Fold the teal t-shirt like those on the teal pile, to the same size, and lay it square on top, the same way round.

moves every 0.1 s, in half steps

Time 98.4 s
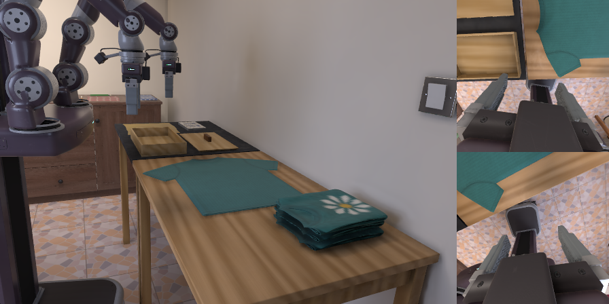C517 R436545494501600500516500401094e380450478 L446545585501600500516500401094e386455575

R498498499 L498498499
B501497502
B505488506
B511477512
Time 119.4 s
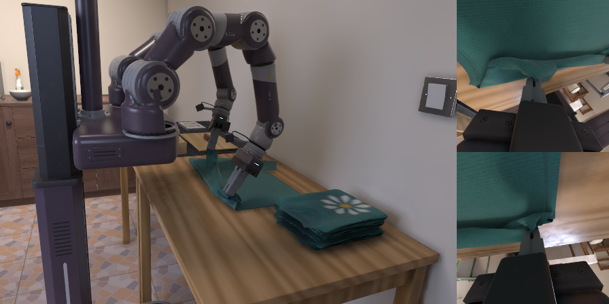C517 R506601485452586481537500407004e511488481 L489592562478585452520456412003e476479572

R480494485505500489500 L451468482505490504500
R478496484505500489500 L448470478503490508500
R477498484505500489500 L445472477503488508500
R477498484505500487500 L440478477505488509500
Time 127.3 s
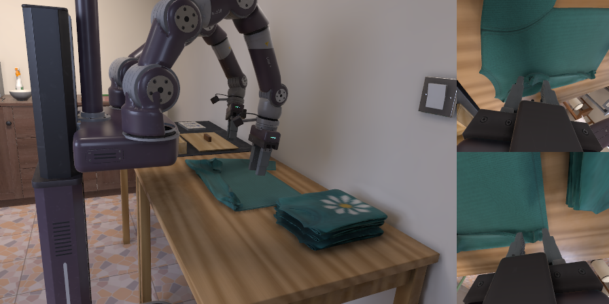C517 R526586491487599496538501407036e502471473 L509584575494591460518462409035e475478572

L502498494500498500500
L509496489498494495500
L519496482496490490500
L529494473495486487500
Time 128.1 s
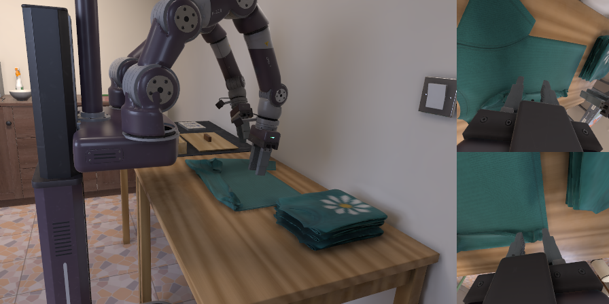C517 R526586491487599496538501407036e502471473 L523582565523587455533450420035e475476569

L552486481496458479500
L547486492497452481500
L537492505499446487500
L522498514503442493500
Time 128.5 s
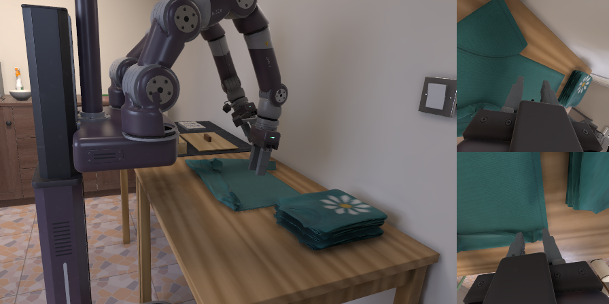C517 R526586490487599496538501407036e502471473 L533580565547582468554444437035e475473565

L501504522505440498500
L480512526506440507500e486492477
Re501500503 L459518526505440513500
L437522521503442519500
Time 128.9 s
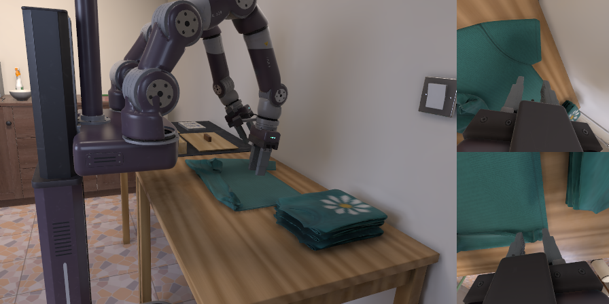C517 R526586490487599496538501407036e502471473 L527583571551586494580450466035e472471560

L420526514502444527500
L408528502499448532500
L400526490495450533500
L396522478493454532500
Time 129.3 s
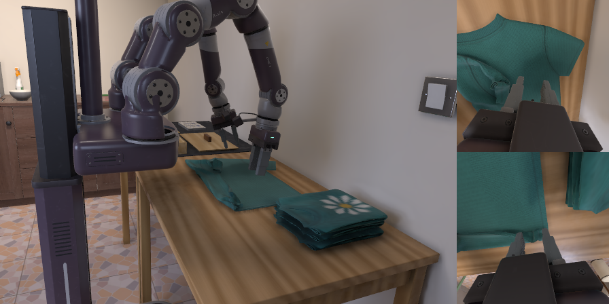C517 R526586490487599496538501407036e502471473 L510588571533594507594467498035e469469556

L400518471491460531500
L408514466489466530500
L420510462489470526500e500496489
L431508462491474522500
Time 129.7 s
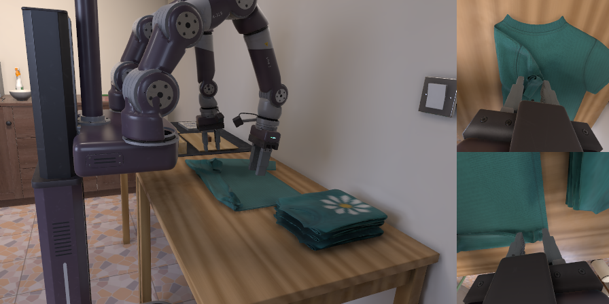C517 R526586490487599496538501407036e502471473 L489592563509600505595490528035e468467553

L443504465490480518500
L459500474493486512500
L475500483494490508500
hold
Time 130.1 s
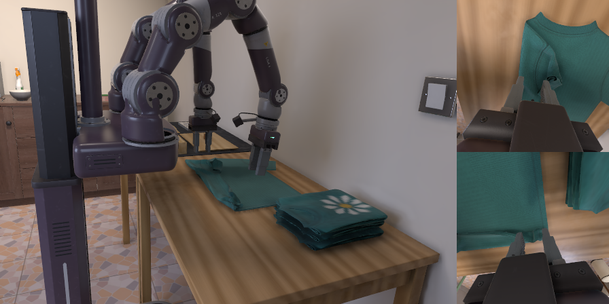C517 R526586490487599496538501407036e501471473 L482593558501600500593499538035e467467552

L497498497
hold
hold
R496498498500500500497 L498500499500500500497
R492502499501492498500
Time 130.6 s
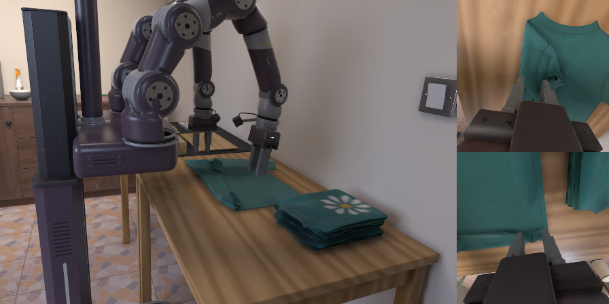C517 R526586490487599496538501407033e501471472 L481593558500600500592500538032e467467552

R484506497501482498496 L498500499500500500496
R478506495502476496500 L498500499
R474508494503474497494 L498502499500500500495
R472508495503470497500
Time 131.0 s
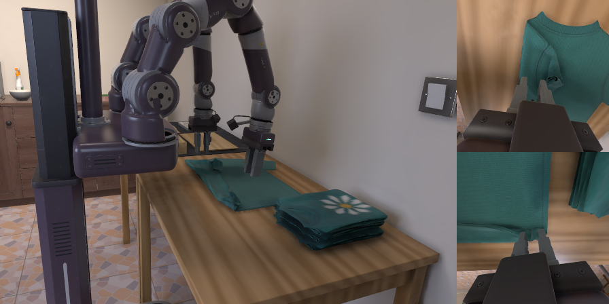C517 R522588490490599495553501415023e499471473 L481593558500600500592500538023e468468552

R469508496503466497495 L498502499500500500495
R466510494504464495500 L498502499
R466510492506464496494 L499502497500500500494
R466512494505464498500 L499502497
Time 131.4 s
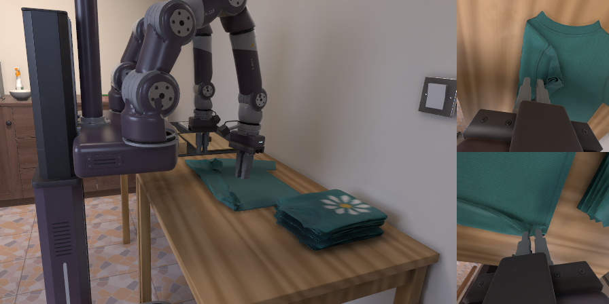C517 R515590489494600496574502433012e496470474 L481594558500600500592500538012e468468552

R467512495503464497497 L498502499502500501496
R468510493504464495500 L498502499
R468508493504466495500
R469508496503470497500 L499500497
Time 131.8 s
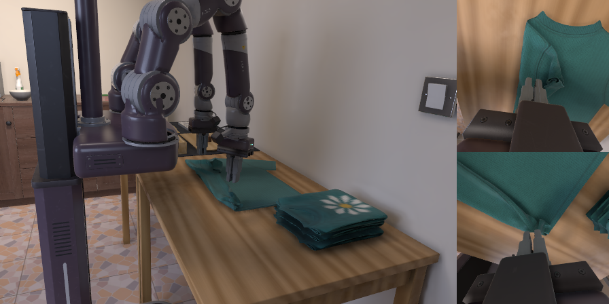C517 R508593487498600498589500455008e493470475 L481594558499600500592500538007e469469552

R471508496503472497492 L499502497500500500494
R478508495503476497500
R482506497503480499500 L500500500
R488502497
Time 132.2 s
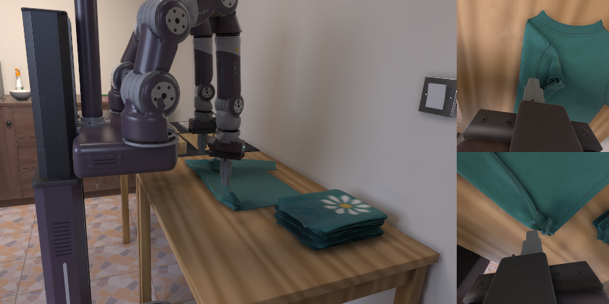C517 R503595487500600500596500473000e491470476 L481595558499600500592501538000e469469552

R494500498500496500500
hold
hold
R496510500 L498510499
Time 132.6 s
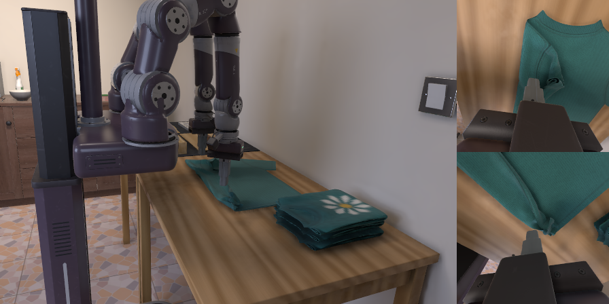C517 R503595487500600500597500475000e491470476 L481595558499600500592501538000e469469552

R491520501 L498524499501502498500
R489528500 L498532499
R490532498 L498534499
R493532497 L498534499
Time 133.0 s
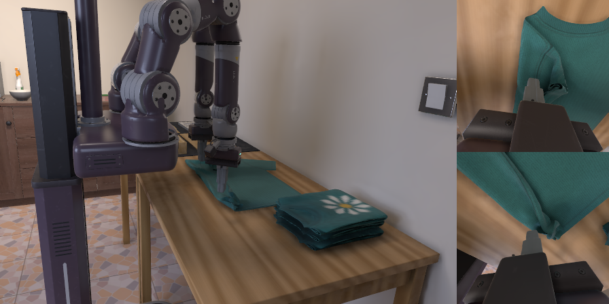C517 R501601487500600500597500475000e493476479 L482602558500600500593500537000e473476554

R497530497502502501500e520528515 L500532500
R502528496e525526517 L502526501501500498500
R504524495 L504522502
R506518496 L504518502
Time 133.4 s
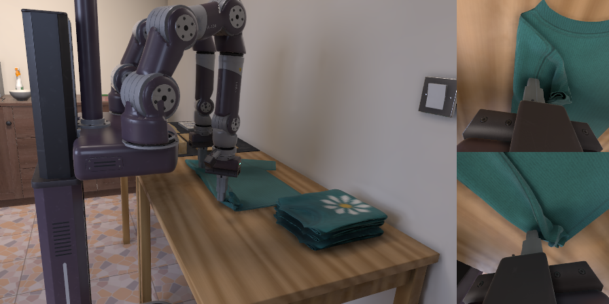C517 R502608486500600500597501474000e497481482 L482609559500600500593500537000e473482555

R508514497 L503512499
L501504498
hold
L500502500
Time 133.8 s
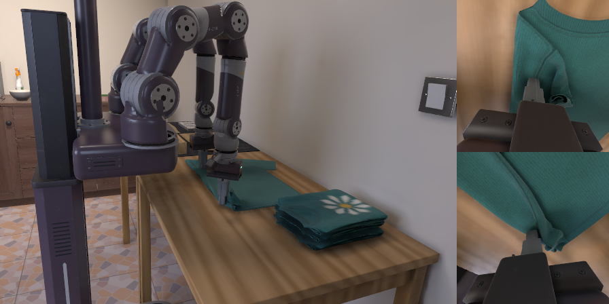C517 R503610486500600500596500474000e499483482 L483610559500600500593499537000e474484555

hold
R500500500500500500510 L501502498500500500510
R503500499 L504502500
R508500497500500500508 L507502503500500500519
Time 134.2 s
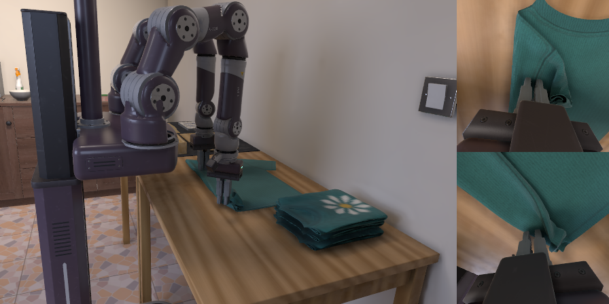C517 R503610486500600500596500474017e499483482 L483610559500600500593500537018e474484555

R510500498e502502496 L509502504e518502510
R510500498499500497510e505502498 L511502505501500498510e518502510
R510502496e507502499 L511502505
R509502495498500499509e507502499 L509502504501500498510e494504498
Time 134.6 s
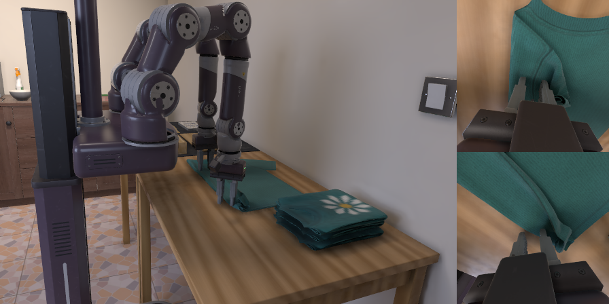C517 R505610486501600500597499474036e500483481 L485610560501600500593499537037e476484556

R509500495500500500500 L512502503
R510500496501500498509 L512502503501500498509
R510500498 L513502505
R508500497500500500509 L511502505500500500510
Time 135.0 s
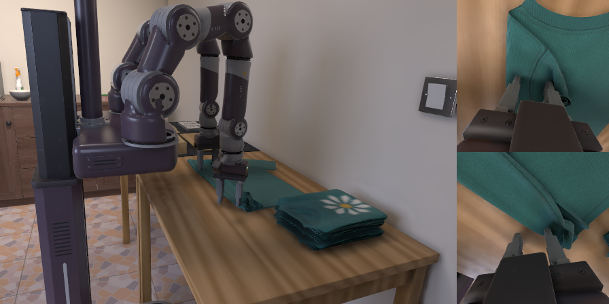C517 R508610485501600501597499474053e501483480 L488610561502600501593498538056e476484556

R509500495 L511502505
R509500495500500500510 L509502504501502498510
R508500497 L511502505
R508500497498500499509 L509502504500500500510
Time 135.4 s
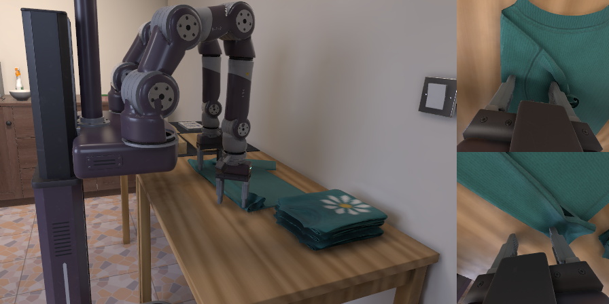C517 R510610484501600501597499474072e502483479 L490610561502600501593498537075e477484556

R509500495 L510502507
R510502496500502500509 L508502506498500499509
R510500498 L511502505
R508500497500500500509 L509500504501500498510
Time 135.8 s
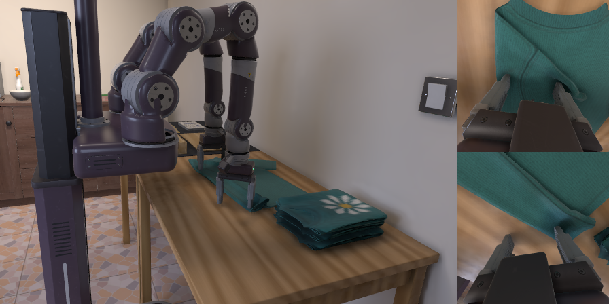C517 R512610484502600501596499474081e504483479 L492610562501600500593499538084e478484557

R509500495 L509502504
R509500495 L507502503
hold
L502502501
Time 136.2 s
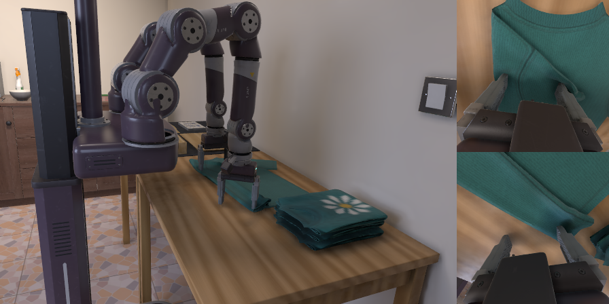C517 R513610483502600501597498474089e506483478 L493610563501600500593499538094e479485557

hold
hold
R498500499499500502497 L499502502
R496500498 L497502501
R491500496500500500493 L493502501
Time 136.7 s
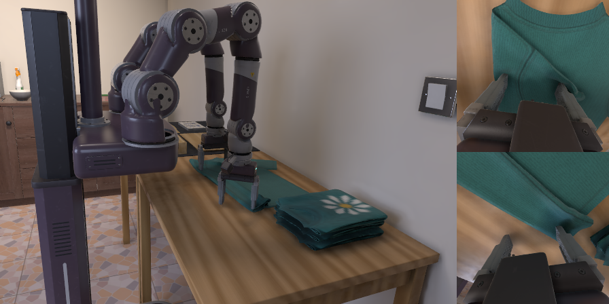C517 R513610483502600501597499474081e506483478 L493610563501600500593499538094e478485557

R485500494 L490502502
R483500495499502502494 L487502501
R483500495 L483502499500502500500
R482500492499500502493 L483502499
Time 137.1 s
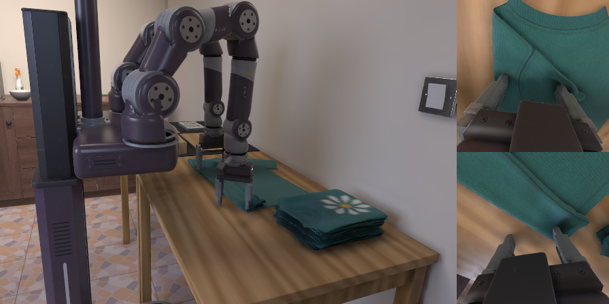C517 R510610482502600500596499474068e505483478 L491610563502600500593498537094e478484557

R482500492 L483502499
R479502493499500502492 L482502501
R479500493 L482502501
R478500491501500503493 L481502499
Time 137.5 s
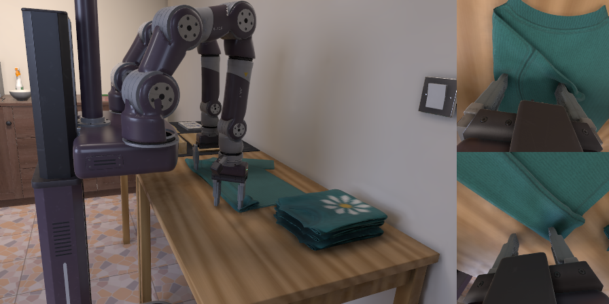C517 R506610481501600500597499474053e503483479 L488610563502600500593498537094e476484558

R478502491 L481502499
R478502491499500502492 L481502499499500502500
R478502491 L480502500
R478502491499500502494 L480502500
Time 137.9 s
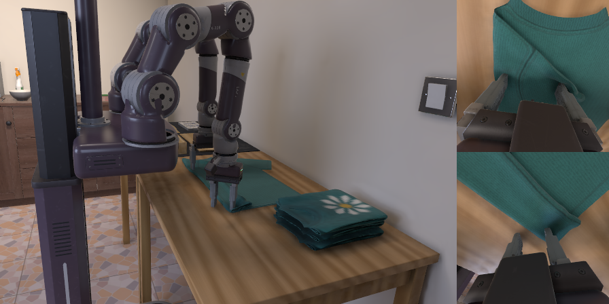C517 R502610479501600500597499474039e501483479 L485610564501600500593499537094e475484559

R478502491 L481502499
R480502491499500502495 L483502499
R480502491 L483504499
R482502492501500503496 L486502498
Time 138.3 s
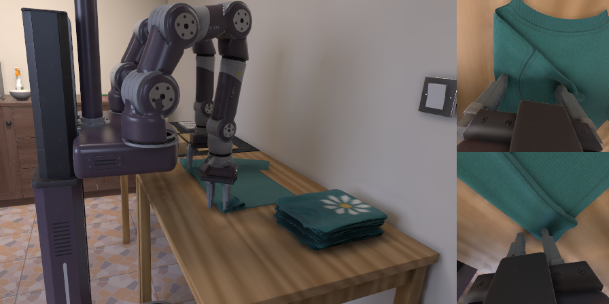C517 R499610478501600500597499474030e500483479 L482610564501600500593499537094e473484559

R485502494 L486502498
R487502495499502502500 L487504499
R490502493
R493502495499500502500
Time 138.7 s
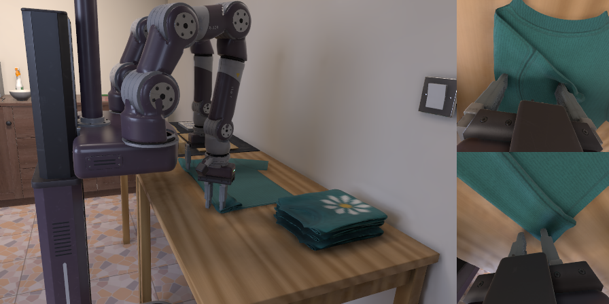C517 R497610477501600501597499474030e500483479 L481610564501600500593499537094e471484559

hold
hold
R497494497499498502500 L496494500500504500497
R497486497499494502500 L496486500500506500500
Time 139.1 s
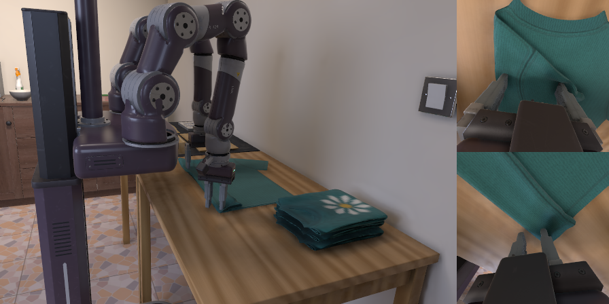C517 R497609477500600501597500475030e500483479 L481609564501600500593499536094e470483558

R498480499500490500500 L498480499500508500500
R500478500500490500500 L502476501500510500500
R503478499500490500500 L505478504500510500500
R504480500500488500500 L503480503499510502500
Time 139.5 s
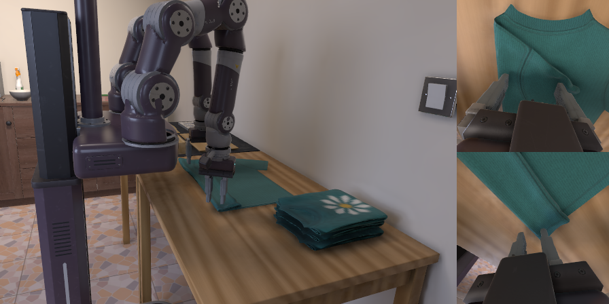C517 R497605477500600500598500482030e497478477 L481605564501600500596499530091e468479558

R508486501500484500500 L507484505500512500500
R509492499499480502500e497496497 L508490508500516500497e508492506
R513496499500476500500e500498489 L510496513500520500500
R520500500500472500500 L514500519500524500497
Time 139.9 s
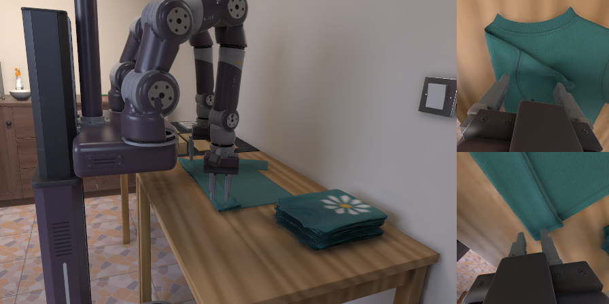C517 R501603477500600500600500500030e497476475 L484603567500600500599500515085e469478559

R524500499500470500500 L517500522500524500500
R524498499500470500500 L517498522500524500500
R522498500500470500500 L516498520501526498500
R517498501500472500500 L513500516501524498500
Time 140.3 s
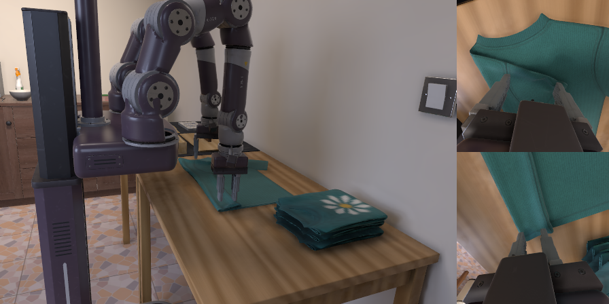C517 R506603477499600500597501523030e499477473 L488603572501600500600499496085e469479561

R511502500501480498500 L505502509500516500500
R506506500501488498500 L502504505500510500497
R503508499500492500500 L501510503500508500497
R501514498500492500500 L500516500500506500500
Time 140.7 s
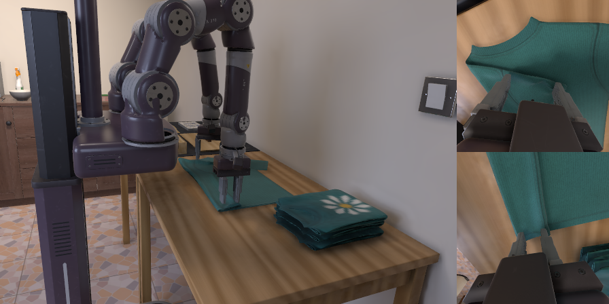C517 R507605477500600500594500533030e500478473 L488605573500600499599500487082e470481562

R500518500500494500500 L500518500501504498500
R500516500500494500500 L500518500501504498500
R498514499 L498516499500504500500
R498514499501496498500 L498514499
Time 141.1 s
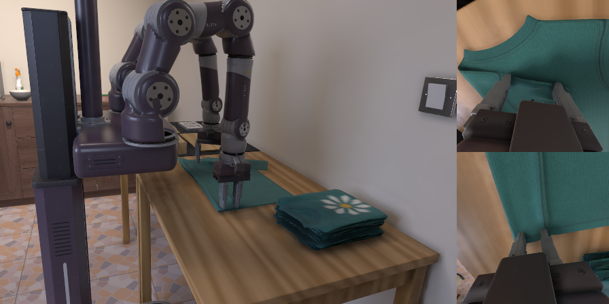C517 R508609478500600500593500536030e501482473 L489609573500600499599500484082e472484564

hold
hold
L498500499
hold
hold
